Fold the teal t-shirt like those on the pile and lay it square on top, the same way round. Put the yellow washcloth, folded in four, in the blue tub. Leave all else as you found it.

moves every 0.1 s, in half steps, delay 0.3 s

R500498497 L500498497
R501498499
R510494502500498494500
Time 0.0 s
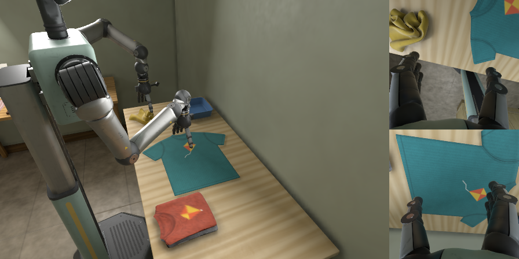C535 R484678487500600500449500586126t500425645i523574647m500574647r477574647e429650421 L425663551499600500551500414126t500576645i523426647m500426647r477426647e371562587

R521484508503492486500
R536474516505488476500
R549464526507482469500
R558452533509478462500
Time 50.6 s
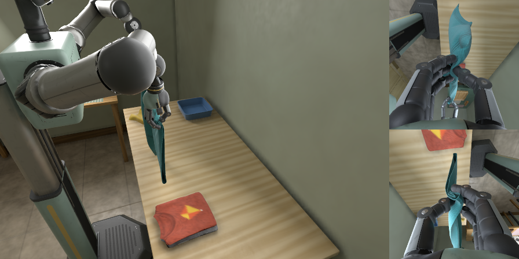C535 R463617429496599513406501466001t500495643i523504645m500513648r477504644e467534347 L434604510509597476594500534001t500506642i523495645m500487647r477495645e373536577

R550532519500498500500 L550530516504500502500
R554536521499498499500e520510533 L555536518504500502500e544498486
R553536519e518508535 L553538519504500502500
R549536517499500499500 L550536519506500500500
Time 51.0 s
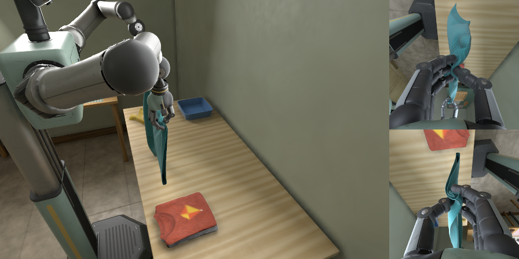C535 R470621432496599513406500466001t500495643i523504645m500513648r477504644e471537351 L440608512508597477594501534001t500506642i523495645m500487647r477495644e379537576

R547538516499500499500 L546536517506500500500
R546540517497500497500 L547538516506500500500
R547540519 L549540517506500500500
R549542517499502496500 L549542517506500497500
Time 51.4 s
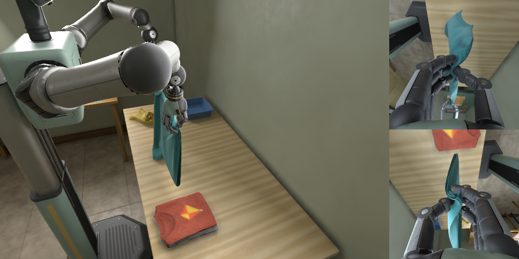C535 R482629436496599511406500465001t500495643i523504645m500513648r477504644e475539358 L452617516506598480594501534001t500506642i523495645m500487647r477495644e389538573

R547542516499502493500 L546542517506498495500
R546542517500500492500 L543544517507498493500
R542544516500500492500 L542544516509498495500
R542546516500500492500e513522537 L542544516509498495500
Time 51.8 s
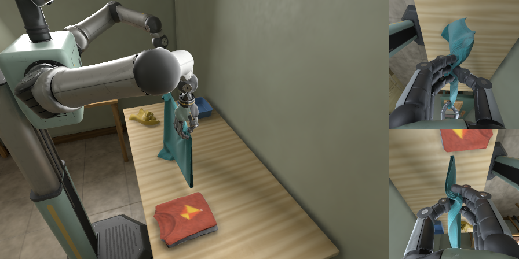C535 R493639440498600509406501466001t500495643i523504645m500513648r477504644e479544366 L464626520506598484594500534001t500506642i523495645m500487647r477495644e398541570

R545546516500500492500e511520536 L543546514507500493500
R545546516500502492500i500499499 L543546514507500493500
R542546516500502492500 L542546516509498495500
R542546516500500492500 L543546514507498496500
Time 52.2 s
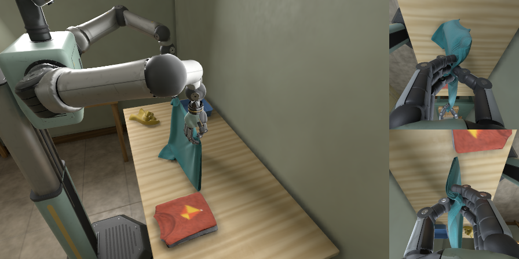C535 R503649444503600509406506465001t500495643i523504645m500513648r477504644e481548373 L474636524510599489594494535001t500506642i523495645m500487647r477495644e405545566

R542546516500500492500 L543546514506500495500e536520475
R542548516500500492500 L542548516507500493500
R542546516502500493500 L542544516507498493500
R543546514502500493500 L543546514506498495500
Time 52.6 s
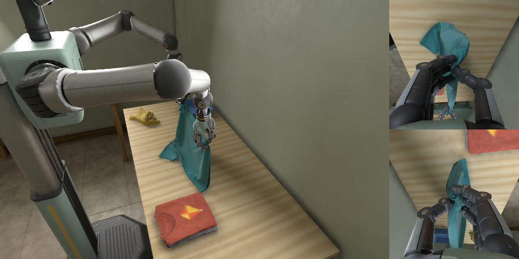C535 R513660448508599509407511466001t500495643i523503644m500513648r477504644e483555380 L484647527513599494593490535001t500506643i523495645m500487647r477495644e413550562

R543546514502500493500 L543546514506500495500
R542546516502502493500 L542546516506500495500
R542546516499502493500 L542546516504500496500
R542546516499500493500 L542546516504500496500
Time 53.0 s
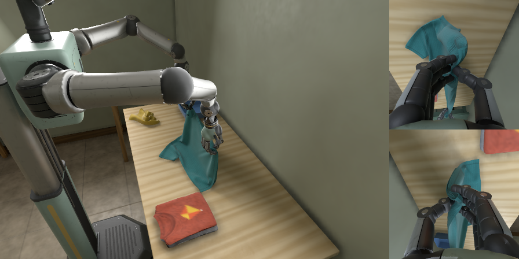C535 R523670451513599509407515466001t500495643i523503644m500513648r477504644e484563387 L494657531516599499593485535001t500506643i523495645m500487647r477495644e419556557

R542546516502500493500 L542546516506500495500
R543546514502500493500 L542544516506500495500
R542546516500500494500 L543544514506500495500
R542546516500500494500 L542546516506500495500
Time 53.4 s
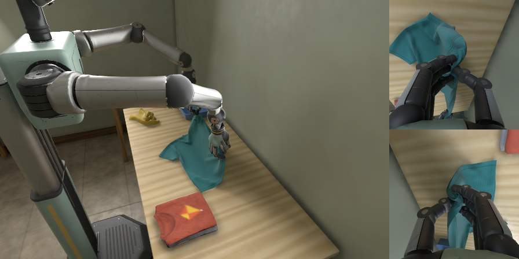C535 R533681455517598509408519466001t500495643i523503644m500513648r477504644e483571397 L504668535519598502592482534001t500506643i523495645m500487647r477495644e426564550

R542546516500500494500 L540548514504500496500
R539542513500500494500 L538542514504500496500
R531542507500502494500 L533536513504500496500
R523534501500502494500e442580573 L525528509504498496500
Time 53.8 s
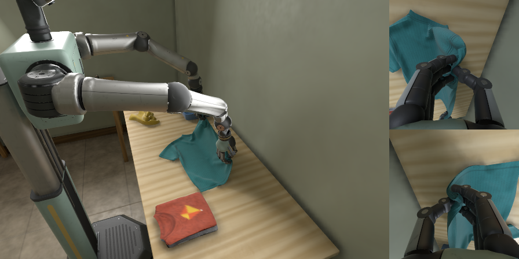C535 R543692459520598509408522466001t500495643i523503644m500513648r477504644e480583410 L513679538522597506592478533001t500506643i523495645m500487647r477495644e432574540

R514516503500500494500e445568559 L515518505
R507498507 L504506502503500497500
R497494503
hold
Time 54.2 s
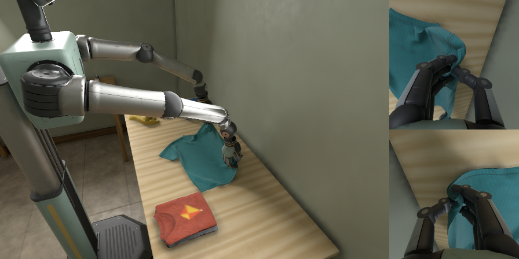C535 R550701461523597509409524467001t500495643i523503644m500513648r477504644e469598424 L521686541523597508591475533001t500506643i523495645m500487647r477495644e436583529

hold
hold
hold
hold
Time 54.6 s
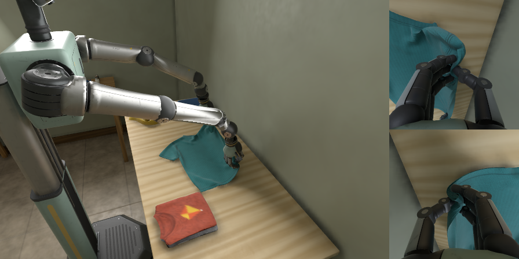C535 R552701462524597509409526467001t500495643i523503644m500513648r477504644e467600426 L522687541524597509591474533001t500506643i523495645m500487647r477495644e436583528

L492496500
L490496498
hold
hold
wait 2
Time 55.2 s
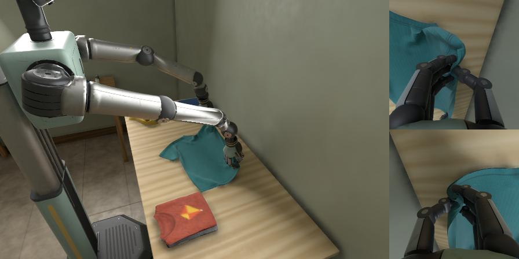C535 R552701462524597509409526467001t500495643i523503644m500513648r477504644e467600426 L521687541524597509591474533001t500506643i523495645m500487647r477495644e436583529

hold
R489494494 L492498497 B501500500
R485494492 L489498497 B503500500
R482496489 L486496497 B505500500
R479496489e527474470 L483498494 B507500500
R476496489 L480498494 B509500500
